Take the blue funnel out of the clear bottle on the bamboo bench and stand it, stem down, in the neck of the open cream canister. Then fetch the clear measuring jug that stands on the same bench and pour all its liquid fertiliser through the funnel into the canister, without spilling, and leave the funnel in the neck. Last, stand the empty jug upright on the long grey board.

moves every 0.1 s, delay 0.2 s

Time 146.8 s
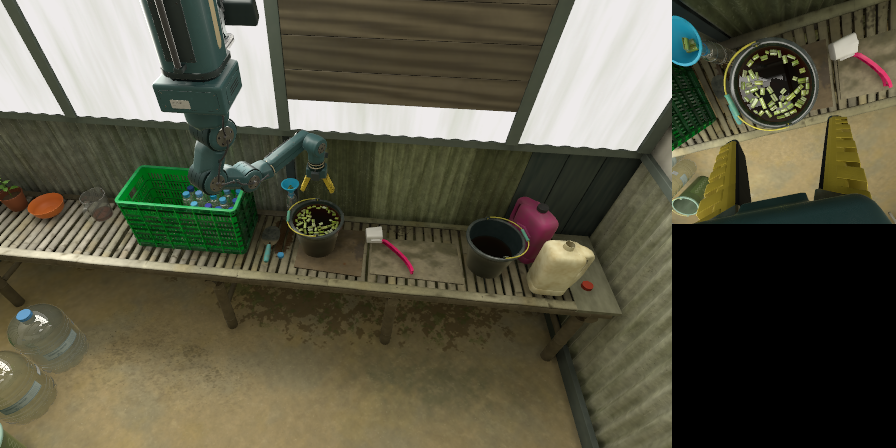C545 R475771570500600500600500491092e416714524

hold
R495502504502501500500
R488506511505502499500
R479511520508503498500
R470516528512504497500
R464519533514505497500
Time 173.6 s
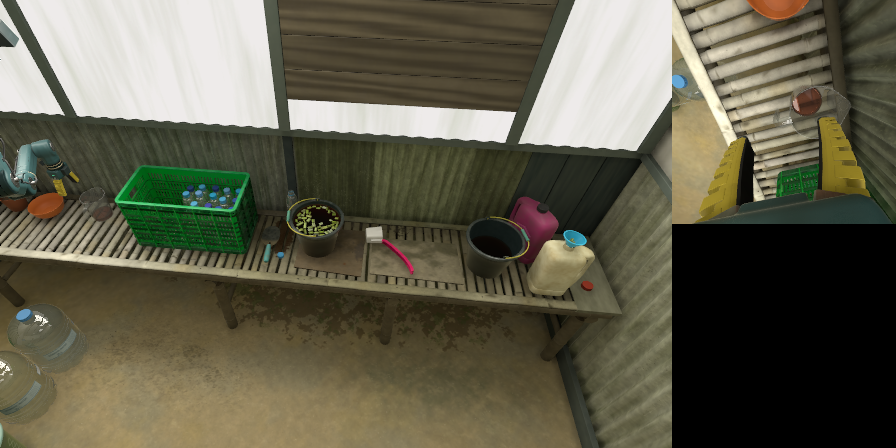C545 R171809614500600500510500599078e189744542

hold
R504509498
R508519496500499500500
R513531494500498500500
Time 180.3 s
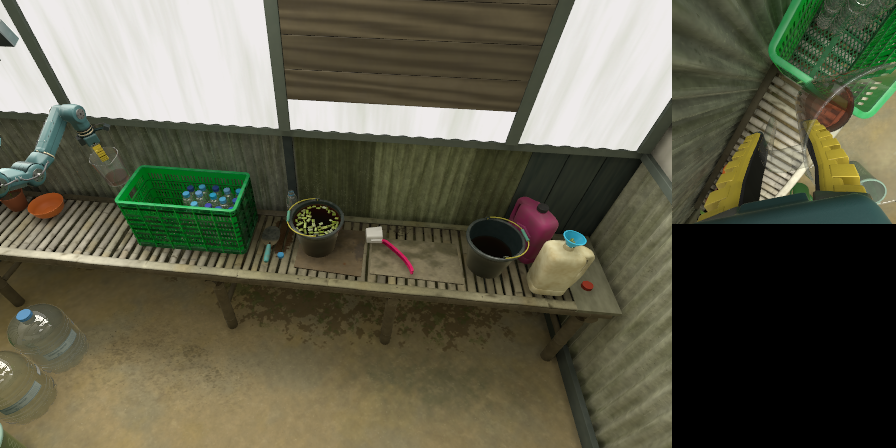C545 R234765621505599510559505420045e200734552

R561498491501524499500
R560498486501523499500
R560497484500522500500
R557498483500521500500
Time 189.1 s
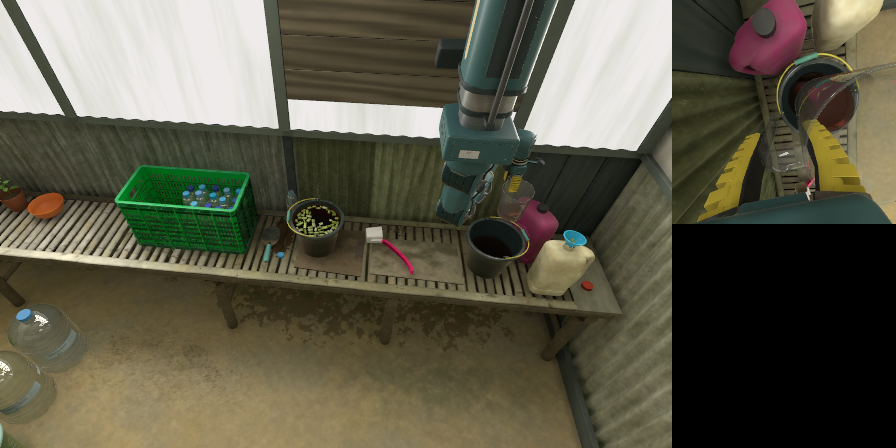C545 R682764574510599507502507400045e622726523

B500451500
B500456500
B500460500
B500464500
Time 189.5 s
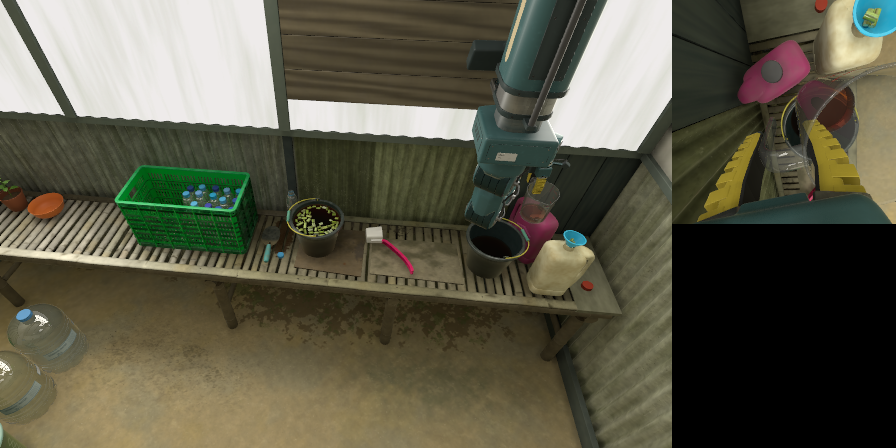C545 R704764572510599507502506400045e644726521

B500469500
B500475500
B500480500
B500485500
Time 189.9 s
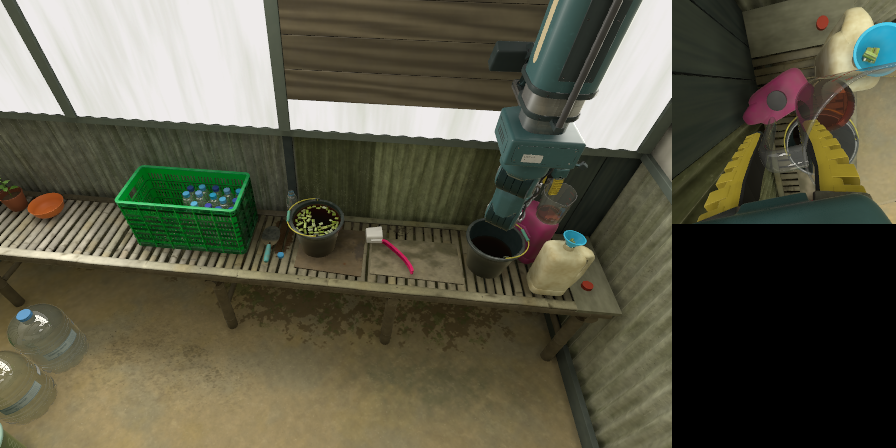C545 R718764571510599507502506400045e658726519

B500490500
B500495500
hold
hold
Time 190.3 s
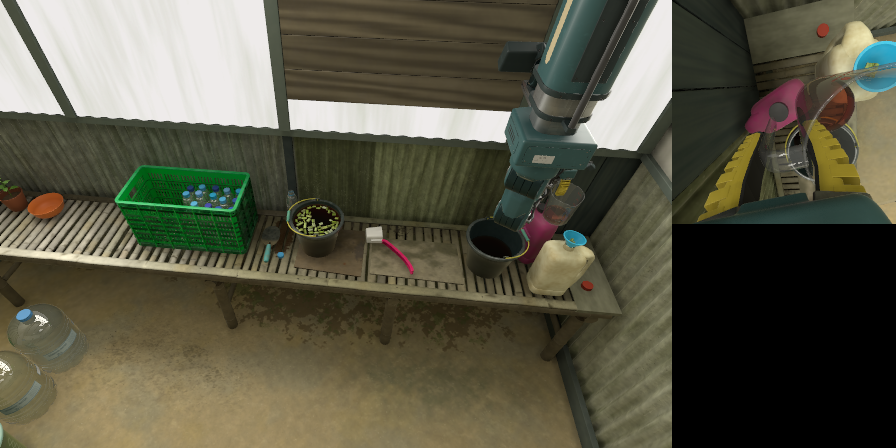C545 R723764570509599507502506400045e663726519

hold
hold
R504497499503500501500
R509494499508500502500
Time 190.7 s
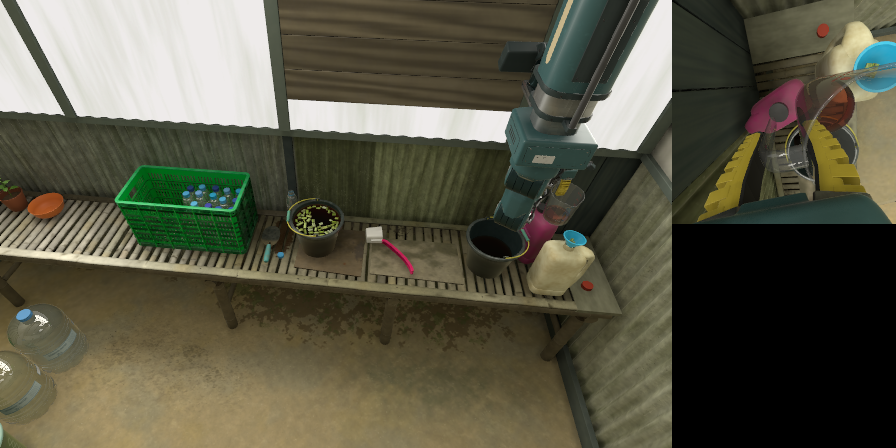C545 R723764570510599507502506400045e662726519

R515491497514500503500
R519488497519500503500
R519488496520500504500
R517488497520499504500
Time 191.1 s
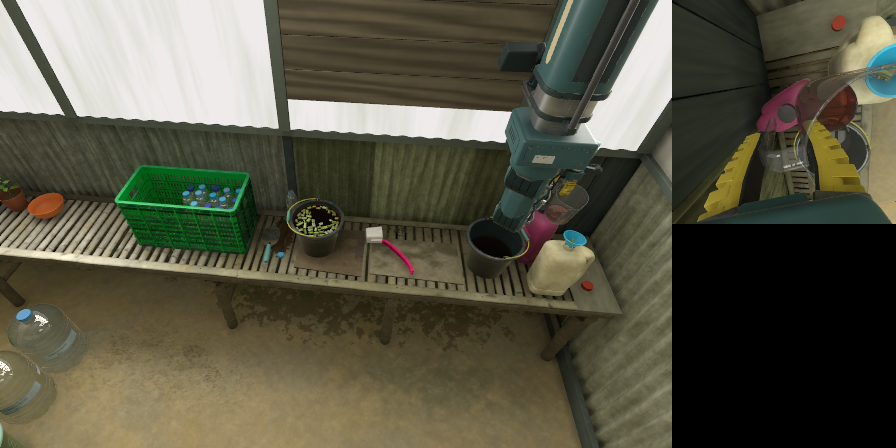C545 R729761569505596528501528404045e665726514

R514488495521499502500
R511488493521500501500
R505490491521500501500
R502492489521500500500
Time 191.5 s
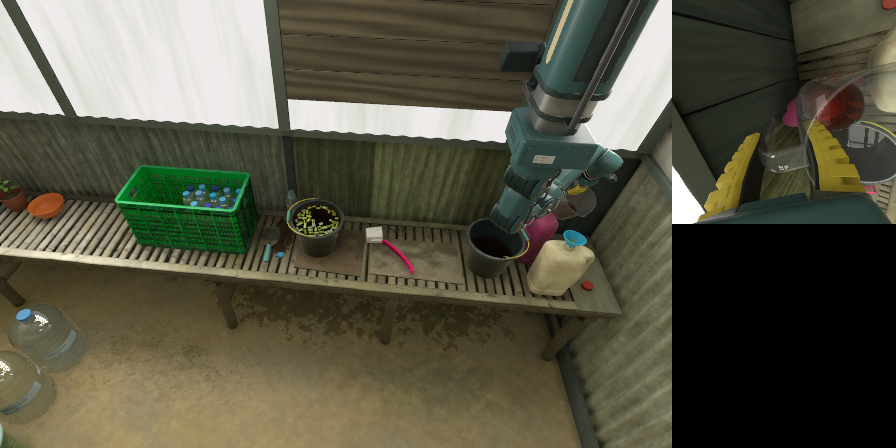C545 R735756567500582557500557418045e667728506

R500496486521500500500
R500497485520500500500
R500498487516500500500
R500499491511500500500
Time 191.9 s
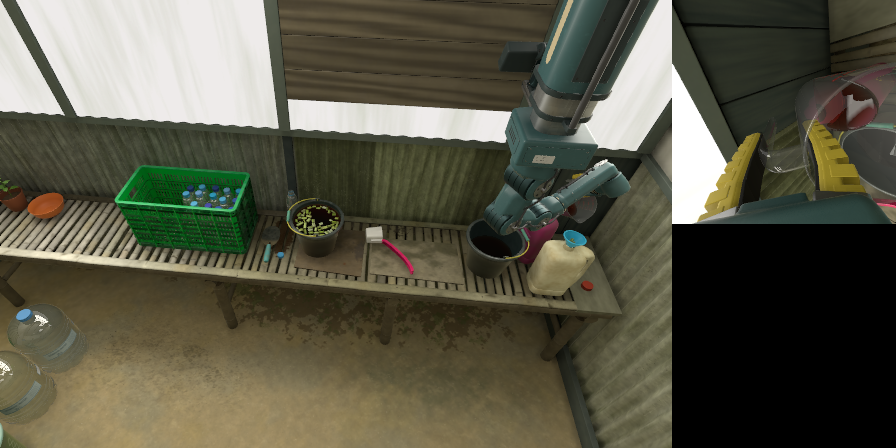C545 R735754562500559581499581441045e662733496

R500500493508500500500
R500501494507500500500
R500501495506500500500
R500500496505500500500
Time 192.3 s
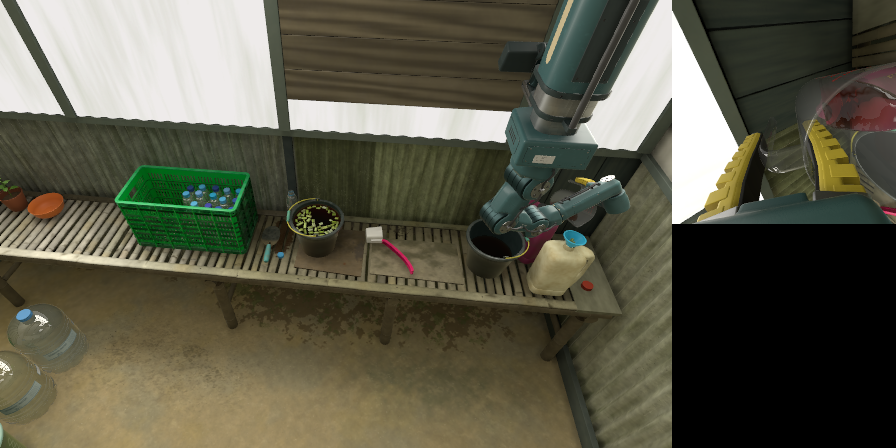C545 R735754558500547589499589453045e660736493

R500500496504500500500
R500501496503500500500
R500500497502500500500
R500500498502500500500
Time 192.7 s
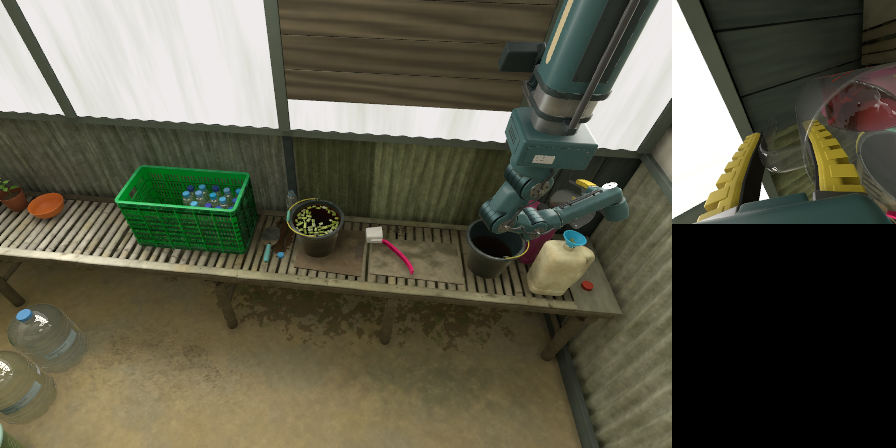C545 R735755556500541591499591459045e660737492

R500500499502500500500
R500500499502500500500
hold
hold
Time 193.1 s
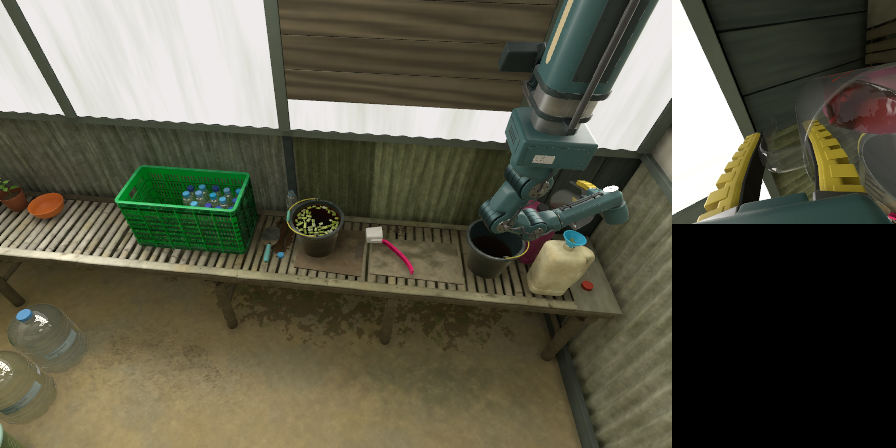C545 R735755556500538593499593462045e659737491

hold
hold
R500500499
R500500498501500500500
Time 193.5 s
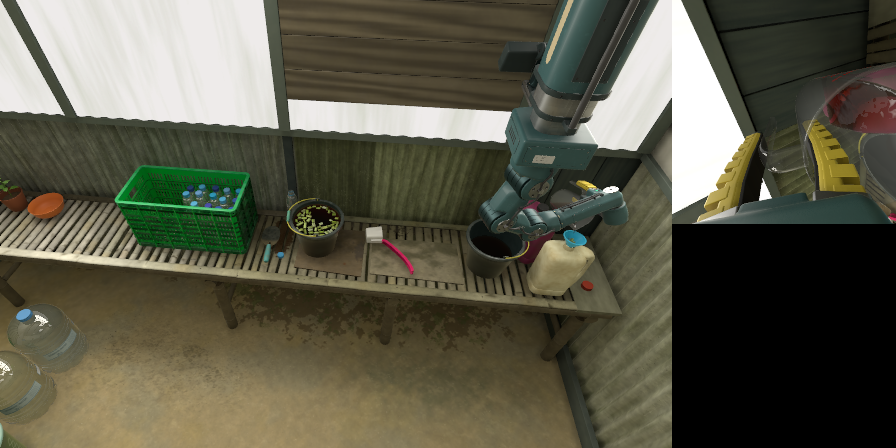C545 R735755556500538593499593462045e659737491

R500500498502500500500
R500500499502500500500
R500500499502500500500
R500499498
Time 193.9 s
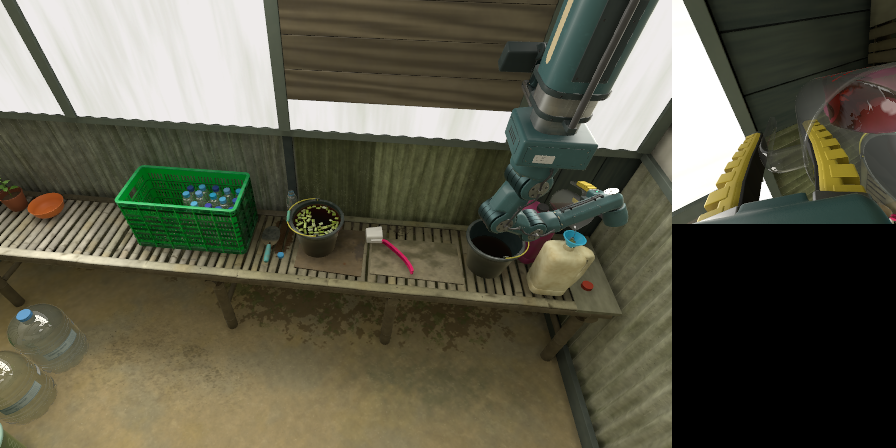C545 R735755555500536593499593464045e659738491

R500498498502500500500
R500497498
R500498498502500500500
R501498498
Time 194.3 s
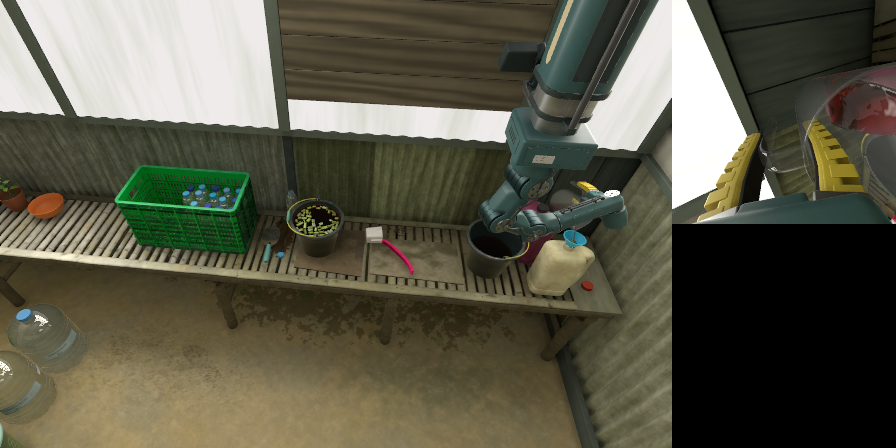C545 R735755554500534594499594466045e659738491

R500498498502500500500
R500497498
R500498498502500500500
R501498498
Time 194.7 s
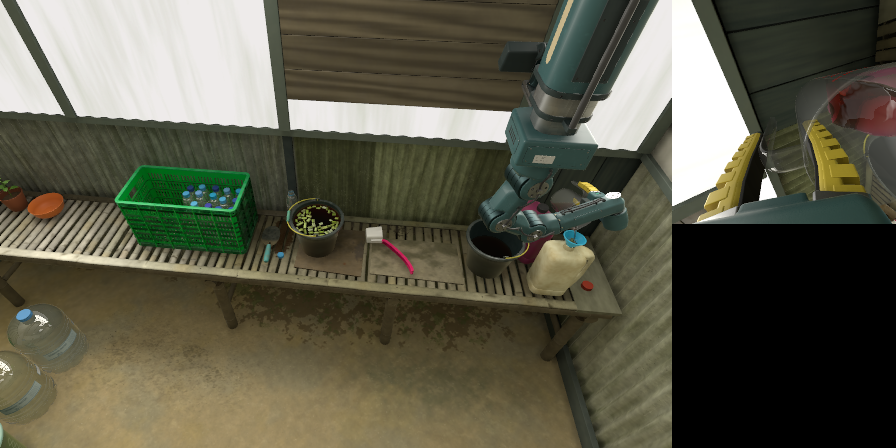C545 R735754553500531595499595469045e659738490

R500498498502500500500
R500498498502500499500
R500498498502500500500
R500498497503500500500
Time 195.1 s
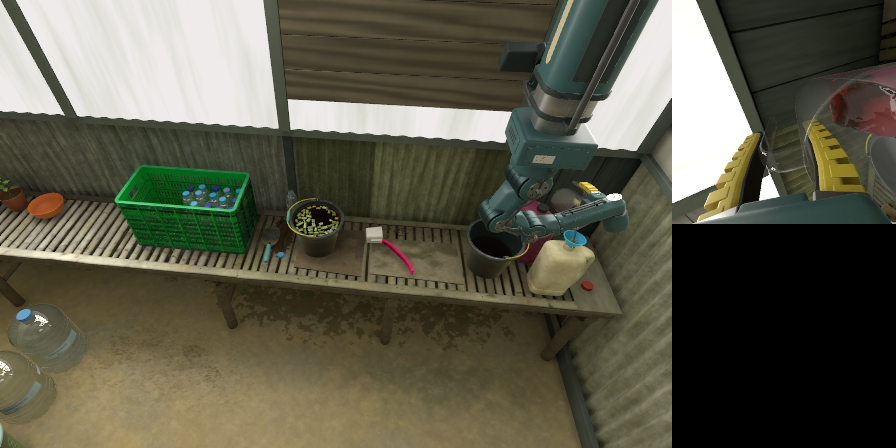C545 R735754552501529596500596471045e658738490

R500497497503500500500
R500498497503500500500
R501497497503500500500
R500497497503500500500
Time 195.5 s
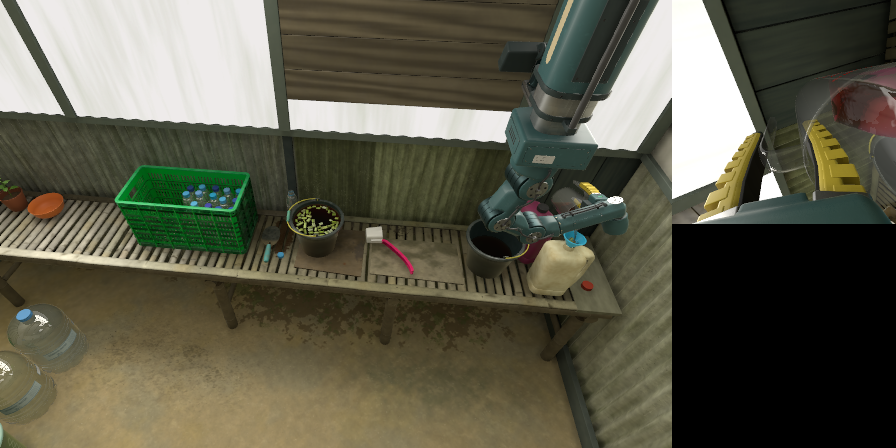C545 R735753551501525597500597475045e658739489

R500498497503500500500
R500498497503500500500
R500497496503500500500
R500497496503500500500
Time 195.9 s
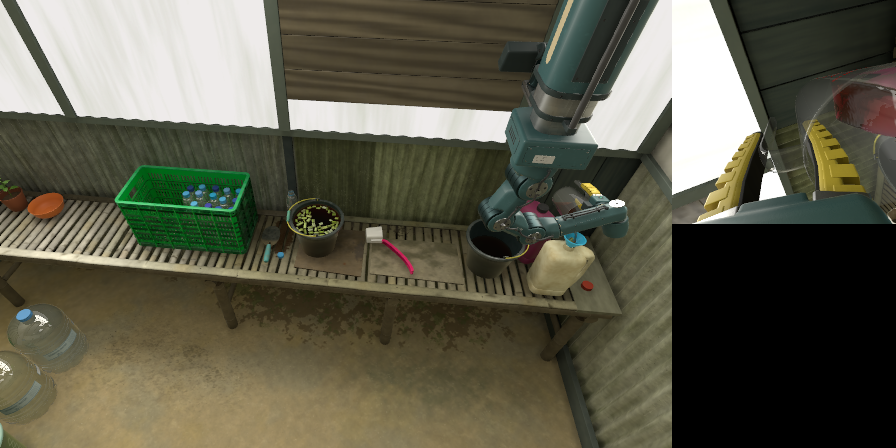C545 R735752550501520598500598480045e658739489

R500498496504500500500
R500498496504499500500
R500497495504499500500
R500497495504500499500
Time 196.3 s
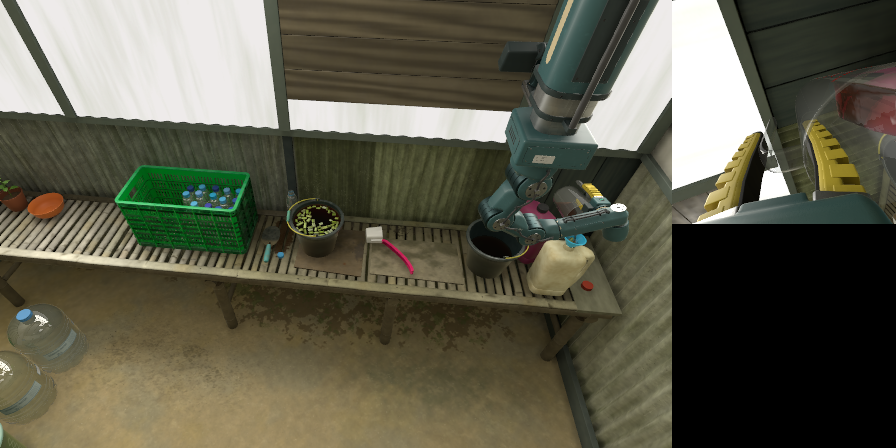C545 R735751548500515599500599485045e658739488

R500497495504500500500
R500497494505500500500
R500497493506500500500
R500497493506500500500
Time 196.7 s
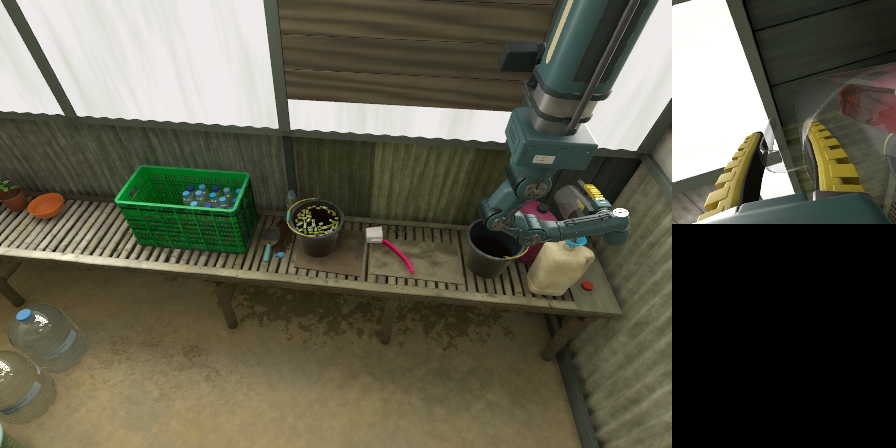C545 R735750545500509600500600491045e658740487

R500496492506500500500
R500496490508500500500
R500497489509500500500
R500497488509500500500
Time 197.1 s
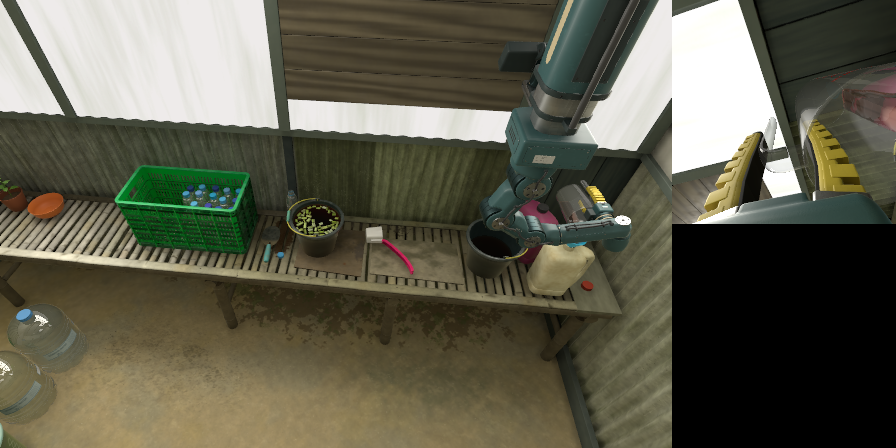C545 R735748542500498600500600502045e659741486

R500497487510500500500
R500497487510500499500
R500498488510500500500
R500498488509500500500
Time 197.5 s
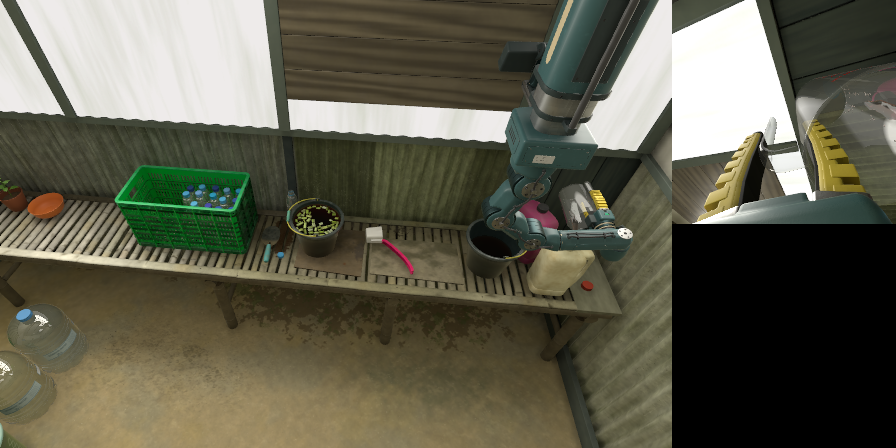C545 R735747536500484599500599516045e660742484

R500498491507500500500
R500499495504500500500
hold
hold
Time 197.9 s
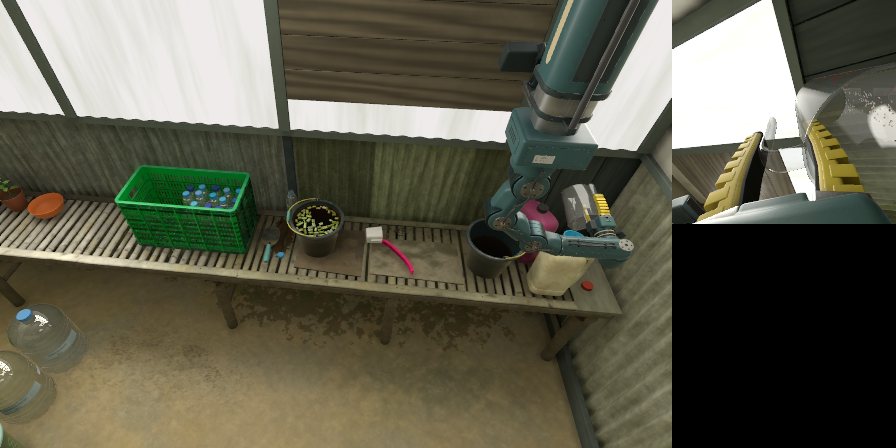C545 R735746532501474597500597526045e661743483

hold
hold
hold
R499500506495500500500
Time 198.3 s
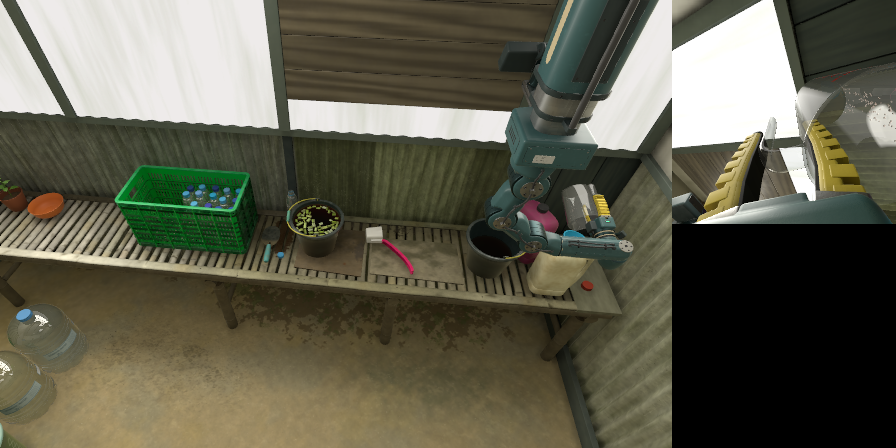C545 R735746532501474597500597526045e661743483

R497501514489500500500
R495502525482500500500
R494502531475500501500
R493501533472500501500
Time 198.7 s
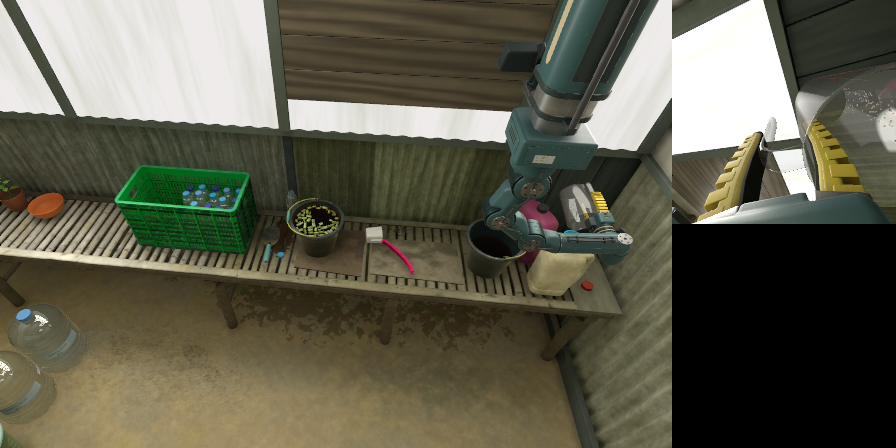C545 R734747538500490600500600510045e658742485

R492502532472500500500
R490503530473500500500
R486504527473500500500
R479507524473501500500
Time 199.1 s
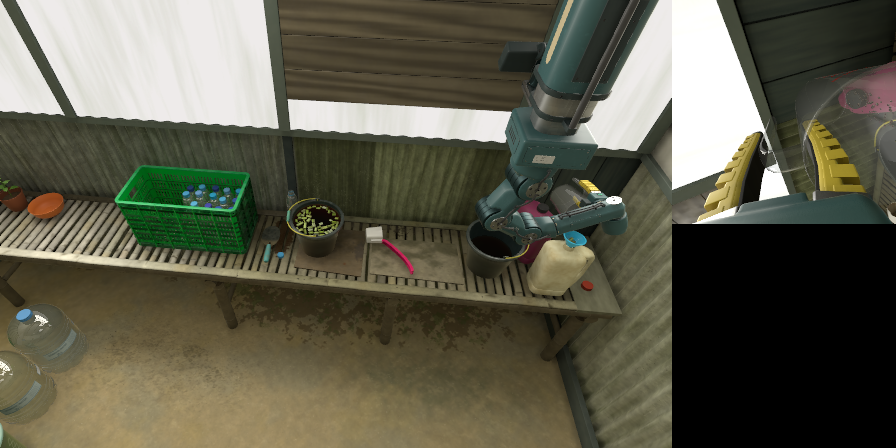C545 R730748552500532595500595468045e654738489

R473509522472503499500
R465512517472504498500
R458514513473504498500
R452516509473504498500
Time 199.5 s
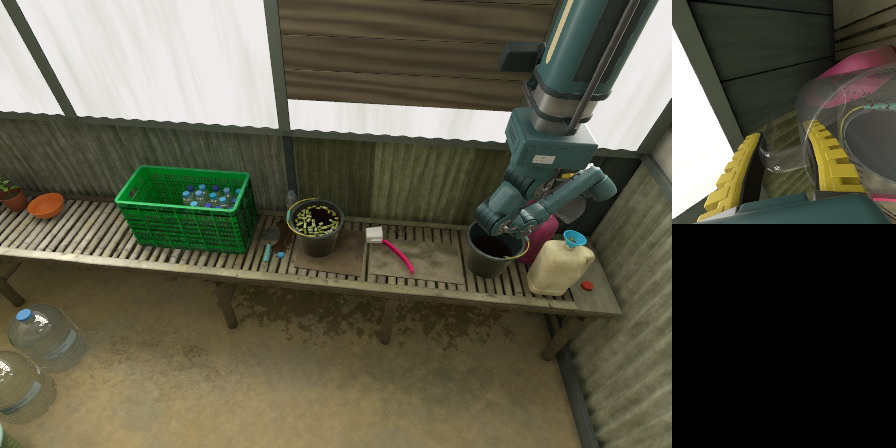C545 R718752562504569573499573431045e648735493

R450516508473504498500
R449517507473505498500
R449517506474504498500
R447518505480503500500
